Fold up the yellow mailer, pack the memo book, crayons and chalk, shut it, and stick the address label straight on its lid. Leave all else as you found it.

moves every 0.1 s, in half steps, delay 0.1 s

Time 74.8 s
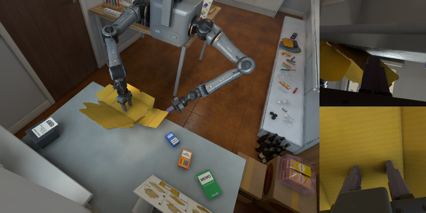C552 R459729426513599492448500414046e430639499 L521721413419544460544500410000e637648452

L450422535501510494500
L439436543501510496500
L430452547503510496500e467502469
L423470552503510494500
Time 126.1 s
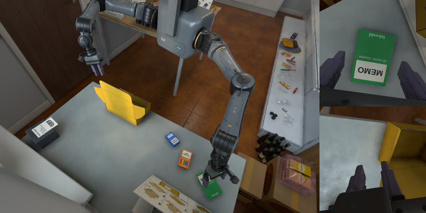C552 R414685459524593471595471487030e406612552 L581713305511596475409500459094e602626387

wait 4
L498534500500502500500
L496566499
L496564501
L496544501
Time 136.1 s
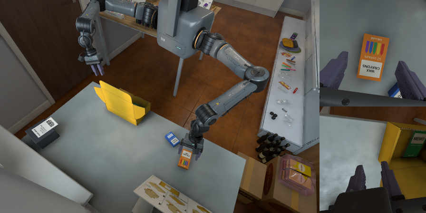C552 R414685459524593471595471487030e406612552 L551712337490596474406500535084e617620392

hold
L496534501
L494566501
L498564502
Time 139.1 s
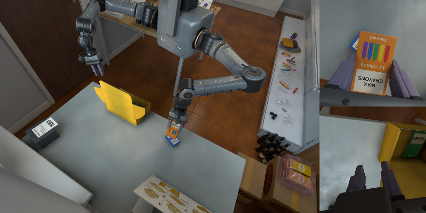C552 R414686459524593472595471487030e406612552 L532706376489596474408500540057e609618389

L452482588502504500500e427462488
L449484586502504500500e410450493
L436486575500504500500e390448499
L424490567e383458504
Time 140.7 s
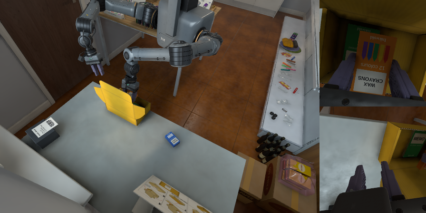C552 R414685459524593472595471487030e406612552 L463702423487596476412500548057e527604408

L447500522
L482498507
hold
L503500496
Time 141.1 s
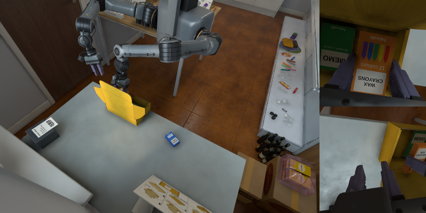C552 R414685459524593472595471487030e406612552 L448702430486596476413500549057e518606417

hold
hold
hold
L500500498
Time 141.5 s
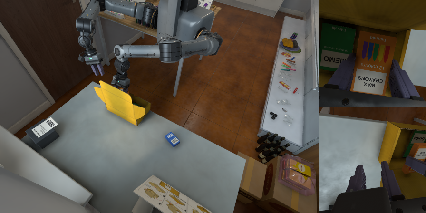C552 R414685459524593471595471487030e406612552 L448702429486596476413500549057e518606416

hold
hold
hold
L498542498
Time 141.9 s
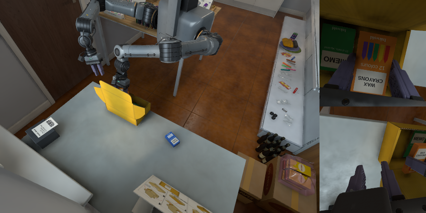C552 R414685459524593471595471487030e406612552 L448702429486596476413500549057e518606416

L497584495e485546505
L498602498e482554509
L500594500e484560507
L500568500e491544504
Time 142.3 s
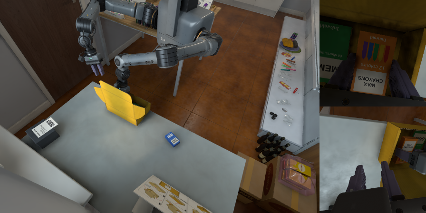C552 R414685459524593472595471487030e406612552 L448719429487596476413500549057e515614418

L500542498500500500513
L500518498
hold
hold
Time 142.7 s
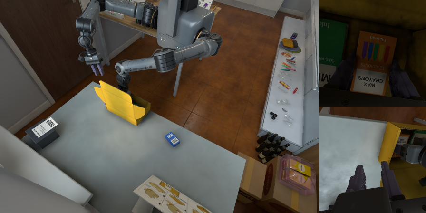C552 R414685459524593471595471487030e406612552 L448727428487596476413500549057e514621419

hold
hold
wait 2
L504454509
L509408516500500500506
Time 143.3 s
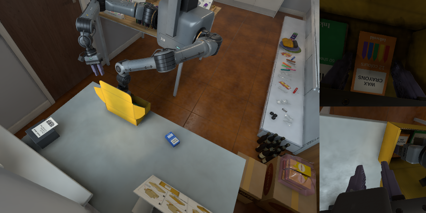C552 R414685459524593471595471487030e406612552 L448727428487596476413500549070e514621419

L514392513
L526402505500496500500
L556436486500484500500
L584472465500472500500e551468457
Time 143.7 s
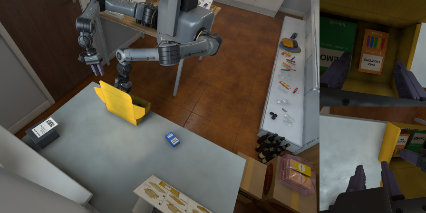C552 R414685459524593471595471487030e406612552 L451706431486596476412500548076e519608415

L601490454500466498500e557460460
L601496452500464498500e561466459
L599498452500466500500e563482457
L601500452500466500500e570486457
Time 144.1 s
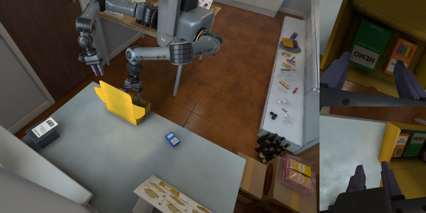C552 R414685459524593471595471487030e406612552 L471702422492596473404500526076e531601406

L601500452500466498500e567474468
L601498452500466498500e569474473
L599498452500466498500e576486468
L597500450500466498500e582498467
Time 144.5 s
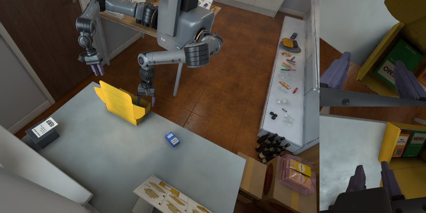C552 R414685459524593471595471487030e406612552 L494702411499596472400499500076e546596398

L591506440500466500500e583506469
L583512431500466500500e583510473
L570518422500466498500
L562524414500466498500
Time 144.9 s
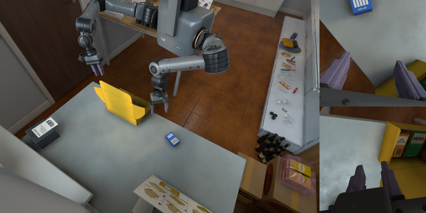C552 R414685459524593471595471487030e406612552 L514703398506596473403499474076e565597391

L560526412500466500500
L558526411500466500500
L558526410500466500500
L555524417498470500500
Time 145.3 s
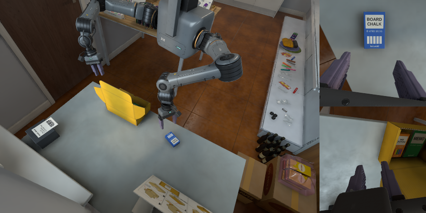C552 R414685459524593471595471487030e406612552 L527709379514596477413500450076e579603388

L532514449498482500500
L509504483
hold
hold
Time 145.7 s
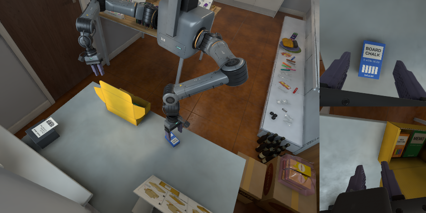C552 R414686459524593471595471487030e406612552 L535712367517596479422500438076e585606387

L500500500
hold
L500518500
L498552502e489540492
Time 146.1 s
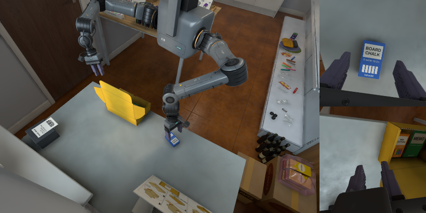C552 R414685459524593471595471487030e406612552 L535712367517596478422500438076e584606387

L498566502e492552490
L498552502
L498536500
L500532500e503532496
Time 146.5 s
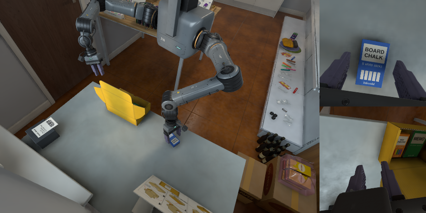C552 R414685459524593472595471487030e406612552 L534723367517596479422500438076e582615385

L500524500e505534497
L502510500500498500500
hold
hold
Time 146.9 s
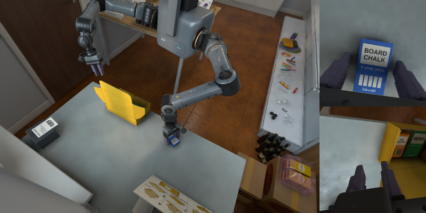C552 R414686459524593472595471487030e406612552 L534728367517596478422500437076e582620385

L500500500500500500461
hold
hold
hold
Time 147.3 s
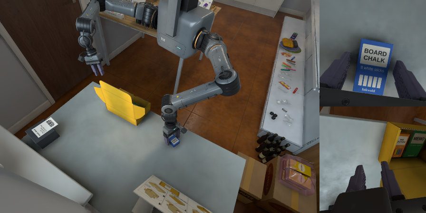C552 R414685459524593471595471487030e406612552 L534728367517596478422500437074e582620385

hold
hold
hold
hold
L497456504
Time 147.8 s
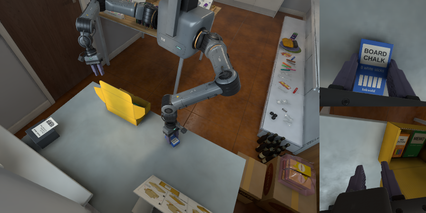C552 R414685459524593471595471487030e406612552 L534728367517596478422500437049e582620385

L496416511500504500500
L483414533500516500500
L472438562500528500500e495464505
L464454581500536500500e476456508
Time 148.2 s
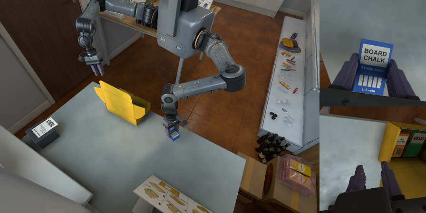C552 R414685459524593471595471487030e406612552 L532713373515596477417499444049e586614385

L460462588500538498500e459448510
L458464588500538498500e451458511
L453466585500538500500e444454516
L440474576502540500500e433452522
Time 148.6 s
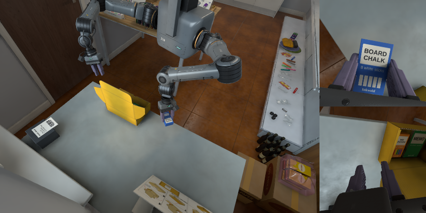C552 R414685459524593471595471487030e406612552 L523705392508596473405500470049e578604387

L428480565502542500500e428466523
L414488553500540500500e422484522
L406496541500538500500e422496522
L402502534502540500500e426502524
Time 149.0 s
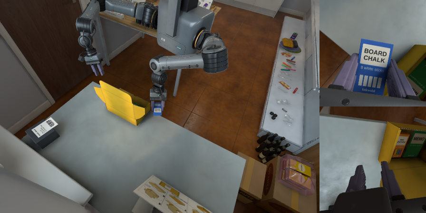C552 R414686459524593472595471487030e406612552 L509701404501596472400500497049e562596392

L400502531500540500500
L402500530500538500500
L402500532500538502500
L402500530500538502500
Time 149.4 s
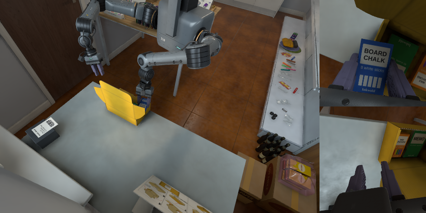C552 R414685459524593472595471487030e406612552 L485702413492596474405501530049e546597398

L409500529500536502500
L444500518500522500500
L483500505
L500500498
